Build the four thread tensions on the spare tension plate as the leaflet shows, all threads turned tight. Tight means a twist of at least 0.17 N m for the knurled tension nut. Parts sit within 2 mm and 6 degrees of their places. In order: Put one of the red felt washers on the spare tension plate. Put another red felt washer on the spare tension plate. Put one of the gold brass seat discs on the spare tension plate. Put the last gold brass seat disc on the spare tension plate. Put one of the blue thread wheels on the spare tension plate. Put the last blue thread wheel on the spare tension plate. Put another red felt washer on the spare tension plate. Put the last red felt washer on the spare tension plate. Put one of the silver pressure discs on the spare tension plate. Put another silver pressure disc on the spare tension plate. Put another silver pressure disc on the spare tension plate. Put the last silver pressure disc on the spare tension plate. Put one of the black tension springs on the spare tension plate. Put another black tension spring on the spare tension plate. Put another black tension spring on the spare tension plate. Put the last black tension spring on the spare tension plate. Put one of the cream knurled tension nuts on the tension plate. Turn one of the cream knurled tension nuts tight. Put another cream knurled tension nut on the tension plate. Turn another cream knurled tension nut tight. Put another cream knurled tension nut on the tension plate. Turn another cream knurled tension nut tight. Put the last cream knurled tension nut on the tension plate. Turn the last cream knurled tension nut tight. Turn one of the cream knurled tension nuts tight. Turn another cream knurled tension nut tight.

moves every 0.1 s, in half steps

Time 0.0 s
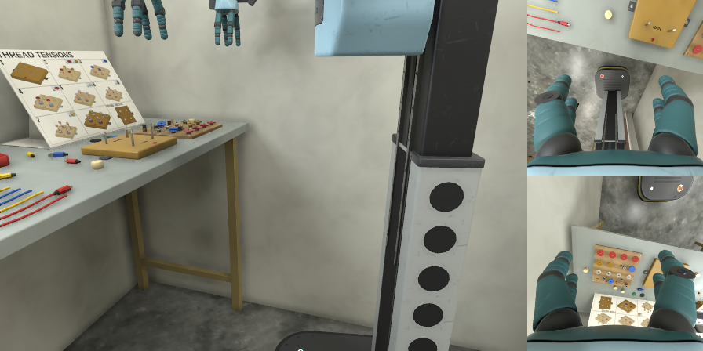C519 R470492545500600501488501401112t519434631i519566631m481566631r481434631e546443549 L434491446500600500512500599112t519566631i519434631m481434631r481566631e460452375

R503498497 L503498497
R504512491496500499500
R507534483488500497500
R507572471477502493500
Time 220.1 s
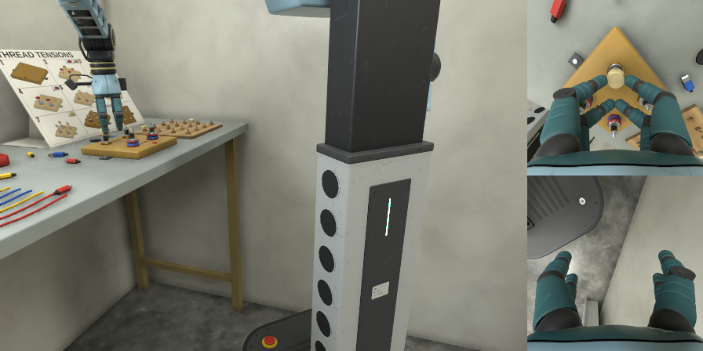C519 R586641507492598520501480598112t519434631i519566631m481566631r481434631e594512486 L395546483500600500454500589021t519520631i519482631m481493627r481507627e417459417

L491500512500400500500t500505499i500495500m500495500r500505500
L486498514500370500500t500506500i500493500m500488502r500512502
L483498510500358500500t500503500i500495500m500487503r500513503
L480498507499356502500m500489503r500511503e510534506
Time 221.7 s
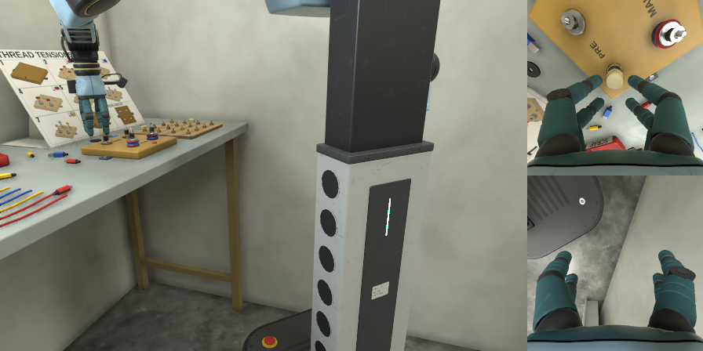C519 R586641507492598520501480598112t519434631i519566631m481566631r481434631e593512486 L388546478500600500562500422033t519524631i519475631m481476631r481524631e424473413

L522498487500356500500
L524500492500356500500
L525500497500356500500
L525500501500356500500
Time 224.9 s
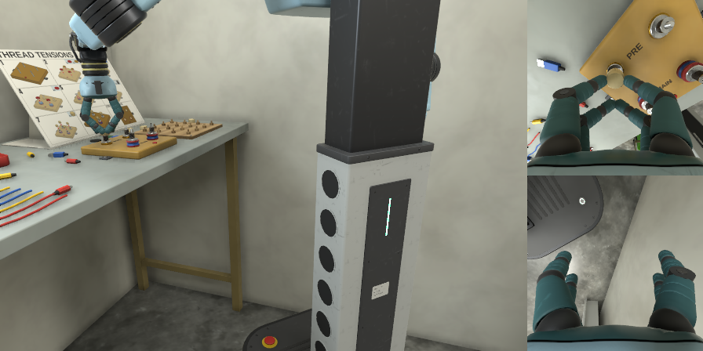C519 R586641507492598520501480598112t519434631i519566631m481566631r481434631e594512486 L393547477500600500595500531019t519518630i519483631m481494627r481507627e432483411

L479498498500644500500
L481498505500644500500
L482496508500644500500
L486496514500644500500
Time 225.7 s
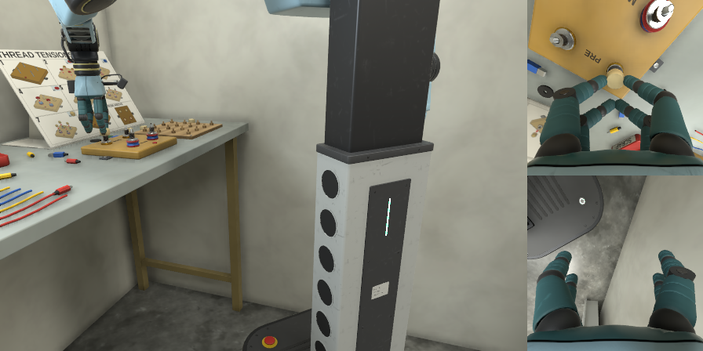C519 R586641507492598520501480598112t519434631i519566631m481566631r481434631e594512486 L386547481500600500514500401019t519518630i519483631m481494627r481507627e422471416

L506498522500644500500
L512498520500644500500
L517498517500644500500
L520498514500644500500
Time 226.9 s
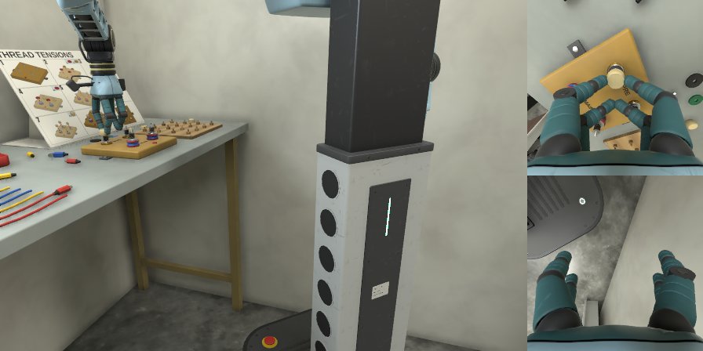C519 R586641507492598520501480598112t519434631i519566631m481566631r481434631e594512486 L395547484500600500439500579019t519518630i519483631m481494627r481507627e417461418

L507498492500548500500
hold
Lt500491498i500515495m500502500r500498500
Lt500494499i500510496m500497501r500502501
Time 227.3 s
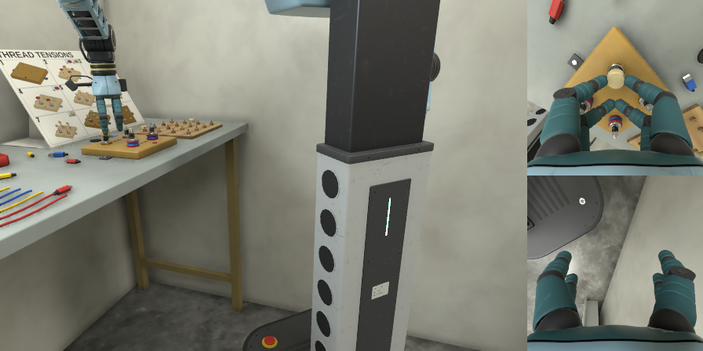C519 R586641507492598520501480598112t519434631i519566631m481566631r481434631e594512486 L396547483500600500457500590019t519519631i519483631m481493628r481507627e417459417

Lt500496499i500506498m500497501r500503501
L502498501500496500500t500498499i500502499m500499500r500501500
L501498503500484500500t500500499i500499500m500501499r500500499
L497498507500444500500t500503499i500497500m500499499r500501499
L491498512502400501500t500505500i500495500m500496500r500504500
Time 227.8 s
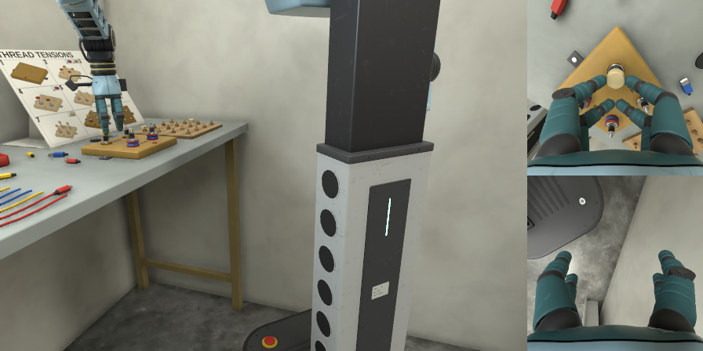C519 R586641507492598520501480598112t519434631i519566631m481566631r481434631e594512486 L395547484500600500446500584023t519520630i519481631m481492627r481508627e417460418

L487498512500370500500t500506500i500494499m500488502r500511502
L483498510499358502500t500502501i500495500m500487503r500512503
L480498507499356502500m500489503r500511503
L480498503499356502500m500493502r500507502
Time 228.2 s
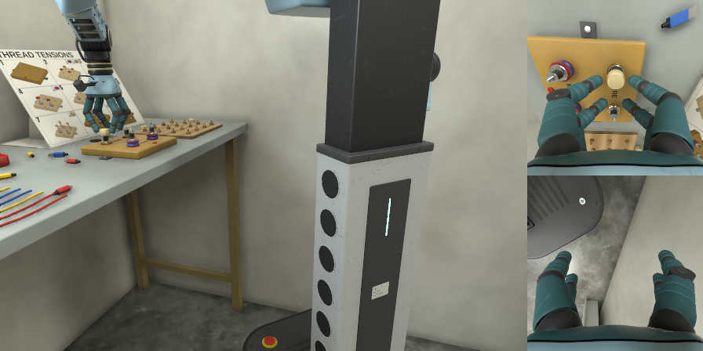C519 R586641507492598520501480598112t519434631i519566631m481566631r481434631e594512486 L392547486500600500402500518033t519525631i519476631m481480630r481520630e418465419

L479498498500356500500r500504501
L480498492500356500500r500503501e509522499
L484500487500356500500
L486498481499356502500m500499500
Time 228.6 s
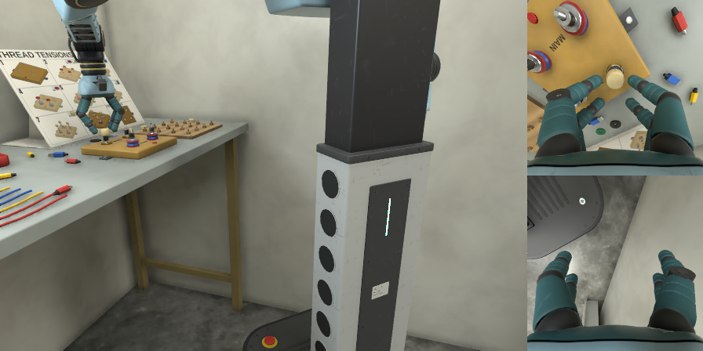C519 R586641507492598520501480598112t519434631i519566631m481566631r481434631e594512486 L388547485501600500423500436033t519524631i519475631m481477631r481524631e420469419

L491498479499356502500
L496498477499354502500
L501498477500354500500
L505498476500356500500
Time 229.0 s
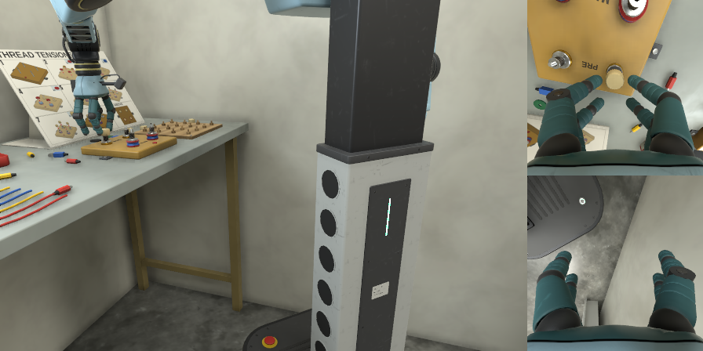C519 R586641507492598520501480598112t519434631i519566631m481566631r481434631e594512486 L387547481500600500501500400033t519524631i519475631m481476631r481524631e421470416

L509498478500356500500
L514498480499356502500
L520500482500356500500
L522498487500356500500
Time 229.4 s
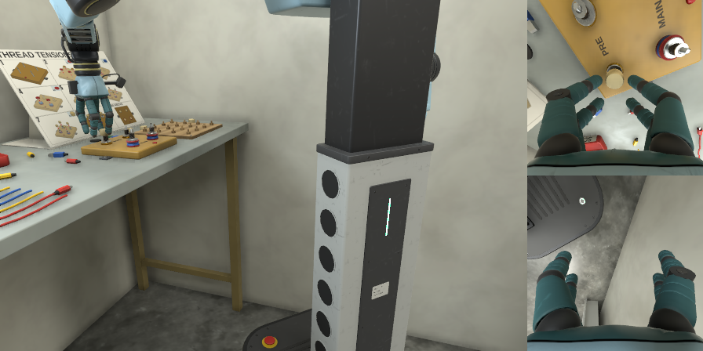C519 R586641507492598520501480598112t519434631i519566631m481566631r481434631e594512486 L388547478500600500578500437033t519524631i519475631m481476631r481524631e424473413

L525498491500354500500
L525498497500354500500
L525500501499356502500
L523500507500356500500
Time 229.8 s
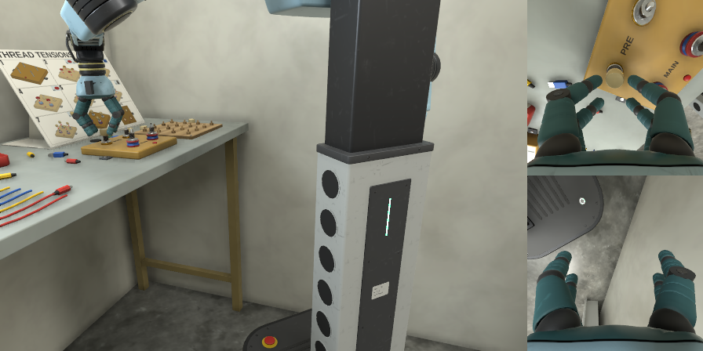C519 R586641507492598520501480598112t519434631i519566631m481566631r481434631e594512486 L392547477500600500598500520033t519524631i519475631m481476631r481524631e430481411

L523500511500356500500
L519498516500354500500
L516498519498356499500
L511498521498356499500
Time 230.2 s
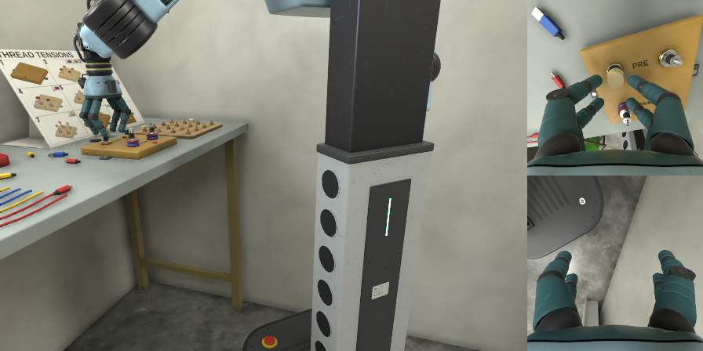C519 R586641507492598520501480598112t519434631i519566631m481566631r481434631e594512486 L395547479500600501546499589033t519524631i519475631m481476631r481524631e437490415

L506500522497356501500
L502500522499364502500e533544547
L500498515499404502500e521528534
hold
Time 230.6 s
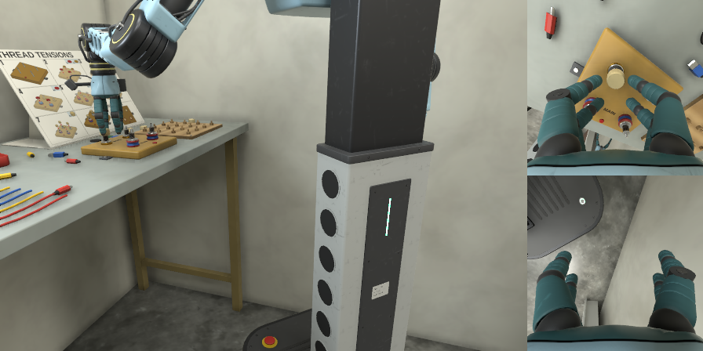C519 R586641507492598520501480598112t519434631i519566631m481566631r481434631e594512486 L396547483500600500469500595033t519524631i519475631m481476631r481524631e442498422

L502500501500484500500
hold
hold
L503498499500504500500t500495500i500506500m500505500r500495500
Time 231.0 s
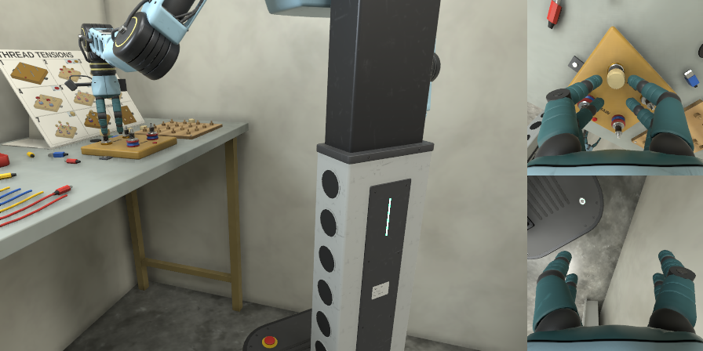C519 R586641507492598520501480598112t519434631i519566631m481566631r481434631e594512486 L396547483500600500462500592033t519524631i519475631m481476631r481524631e443499423

Li500510500m500510500
L503498499499506502500t500495500i500505500m500504500r500495500
L503498499499506502500t500499500i500505500m500504500r500495500
L503498499500510500500i500500499m500503500r500495500
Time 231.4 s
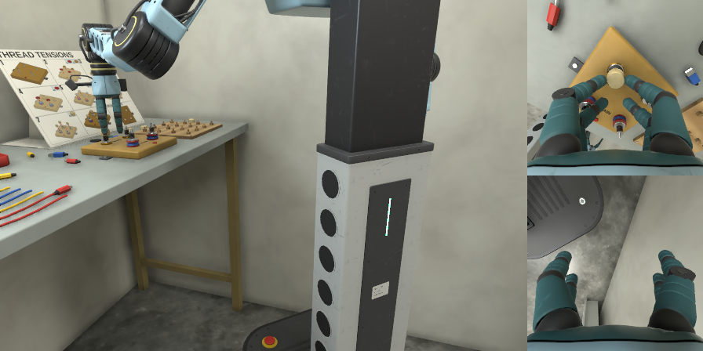C519 R586641507492598520501480598112t519434631i519566631m481566631r481434631e594512486 L396547483500600500465500594023t519520631i519481631m481482631r481519631e442499423

L503498497500520500500t500494498i500507498m500506498r500493498
L504498491500558500500t500483494i500523490m500521491r500479491
L503498482500600500500t500476489i500535481m500531482r500469482
L501498477500628500500t500475488i500537478m500528482r500472482e467452453
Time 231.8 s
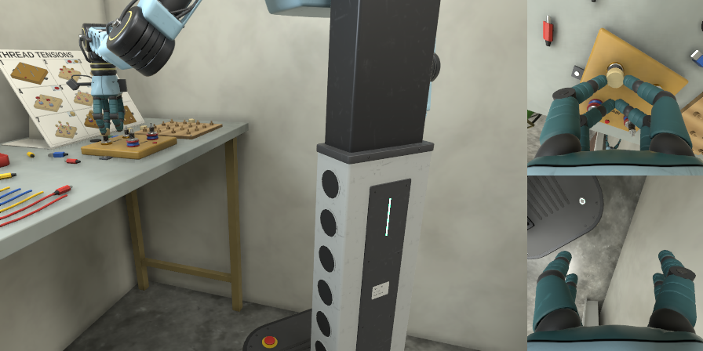C519 R586641507492598520501480598112t519434631i519566631m481566631r481434631e594512486 L396547482500600500494500600018t519517630i519483631m481495627r481506627e441496420

L494498476500638500500m500522485r500478485e462446455
L489498479500642500500t500478489i500534480m500520487r500480487e462444461
L486498481501642498500t500479490i500532481m500518488r500482488e462446470
L482498486501642498500t500480491i500532482m500518489r500483489e463446479
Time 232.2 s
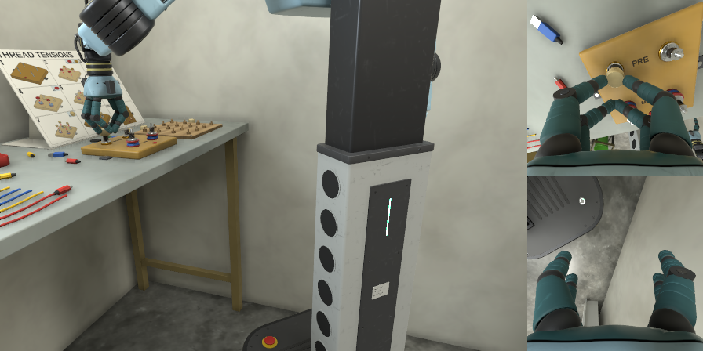C519 R586641507492598521501480598112t519434631i519566631m481566631r481434631e594512486 L395547478500600499571500570017t519517630i519483631m481495626r481505627e434487413

L480498490500642500500i500531483m500517490
L478498496502642501500t500481492r500483490
L478498500502642501500
L480498507500642500500
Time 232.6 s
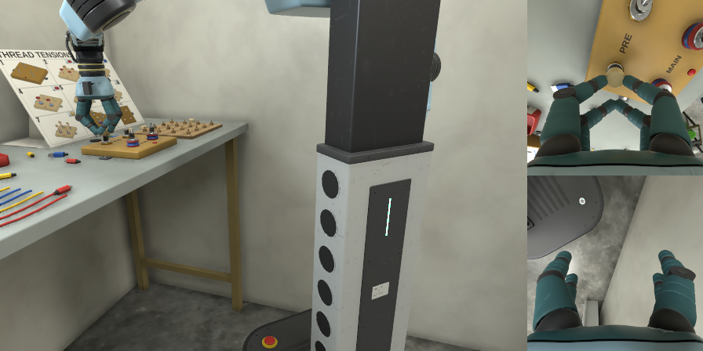C519 R586641507492598520501480598112t519434631i519566631m481566631r481434631e594512486 L391547476500600500600500491018t519517630i519483631m481495626r481505627e428478411

L483498510500642500500
L485498516500642500500
L489498517500640500500
L494498521500642500500
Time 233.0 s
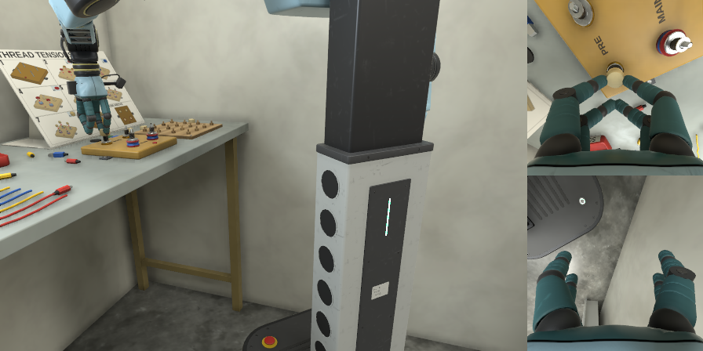C519 R586641507492598520501480598112t519434631i519566631m481566631r481434631e594512486 L387547478500600500558500419018t519517630i519483631m481495626r481505627e423472414

L499498523500642500500
L504498523500642500500t500482492i500530483m500516490r500484490
L507498520500636500500
L509498516500612500500
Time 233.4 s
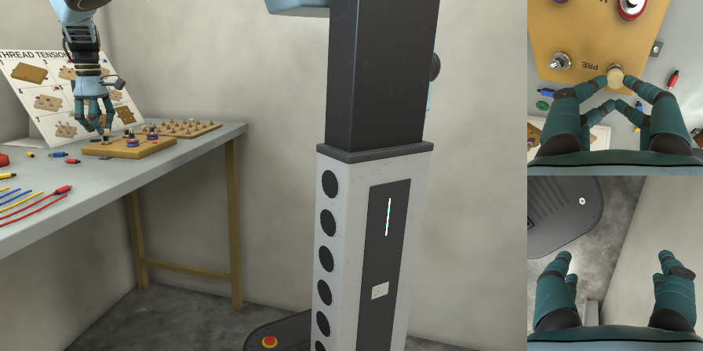C519 R586641507492598520501480598112t519434631i519566631m481566631r481434631e594512486 L387547482500600500477500403018t519517630i519483631m481495626r481505627e420470417

L508498512500584500500
L507498505500548500500t499481492i500531483m500517490
hold
hold
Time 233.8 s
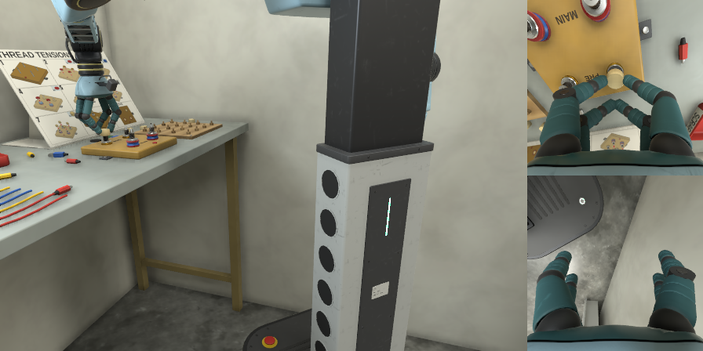C519 R586641507492598520501480598112t519434631i519566631m481566631r481434631e594512486 L387547484500600500443500418018t519517630i519483631m481495626r481505627e420469418

hold
hold
L504498500500504500500t499476488i500537476m500523484r500477484
L504496500500508500500t499475488i500539475m500524483r500476483
L506496502500520500500t499475487i500539474
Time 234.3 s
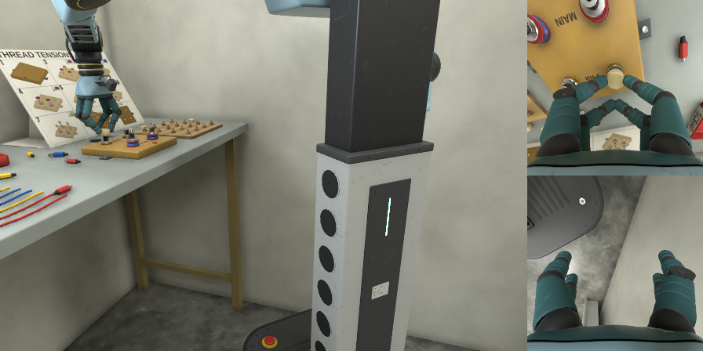C519 R586641507492598520501480598112t519434631i519566631m481566631r481434631e594512486 L387547484500600500441500419017t519517630i519483631m481495626r481505627e420469418

L507496503500534500500
L509498504500546500500
L509498504500554500500
L509496504500554500500
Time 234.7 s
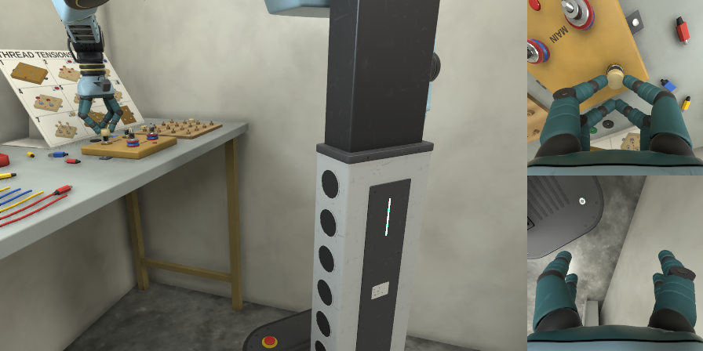C519 R586641507492598520501480598112t519434631i519566631m481566631r481434631e594512486 L388547485500600500422500438017t519517630i519483631m481495626r481505627e420469419

L509496504500548500500
L508496501500532500500
hold
hold
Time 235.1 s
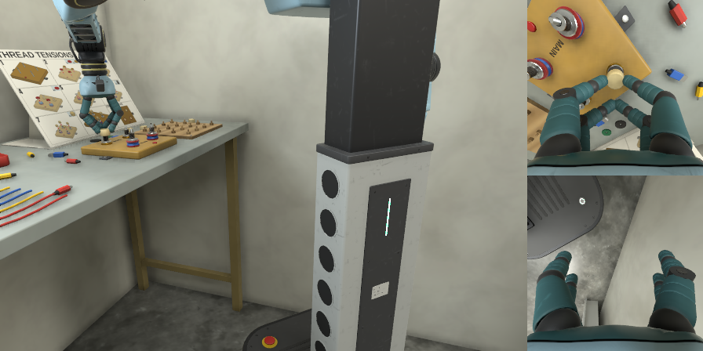C519 R586641507492598520501480598112t519434631i519566631m481566631r481434631e594512486 L389547485500600500412501452017t519517630i519483631m481495626r481505627e419468419

hold
L503498499499504502500
L504498500499508502500
L506496500500522500500
L508496501500536500500
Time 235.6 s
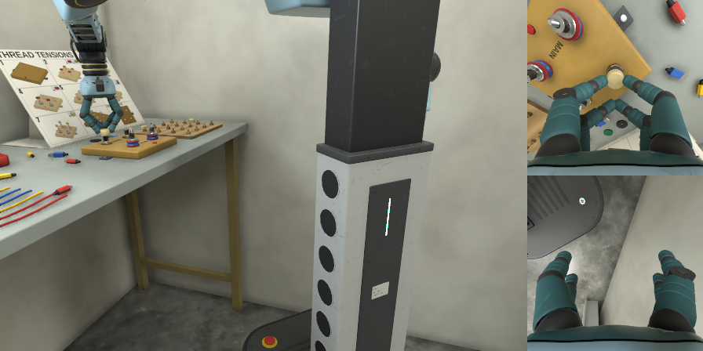C519 R586641507492598520501480598112t519434631i519566631m481566631r481434631e594512486 L389547486500600500410500456017t519517630i519483631m481495626r481505627e419468419

L510498502500548500500
L513496501500554500500
L513496501500554500500
L511496500500548500500
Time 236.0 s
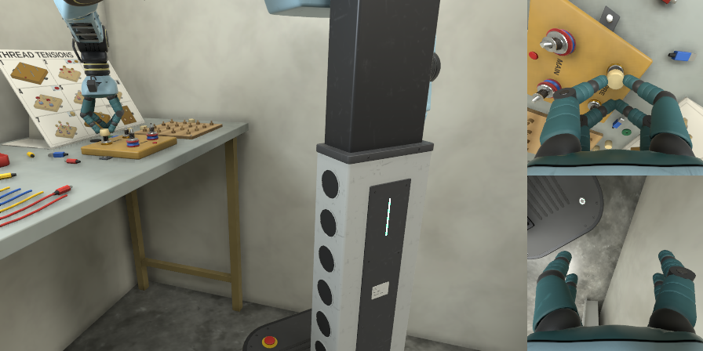C519 R586641507492598520501480598112t519434631i519566631m481566631r481434631e594512486 L391547486500600500401500484017t520517630i519483630m481495626r481505627e419467419

L507496503500532500500
L505498504500516500500
hold
hold
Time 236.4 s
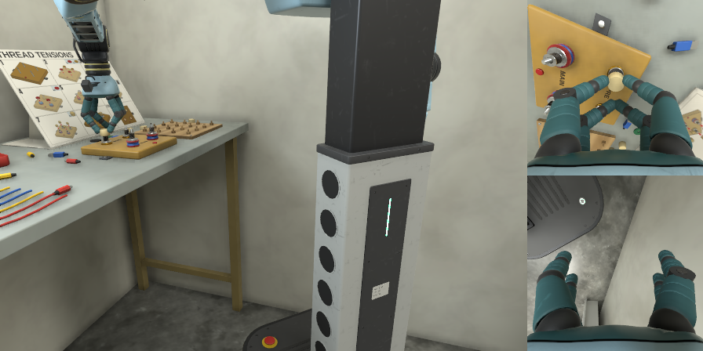C519 R586641507492598521501480598112t519434631i519566631m481566631r481434631e594512486 L391547485500600500400500498016t520517630i519485630m481495626r481505627e419467419

Li501537475m500524483
Lt499481492i501530483m500519488r500481488
L502496507t500493498i500511496m500507497r500493497
Lt500501500i500499500m500499500r500501500
L502494505t500503500i500497500m500497500r500503500
Lt499504500i500496500m500495500r500504500
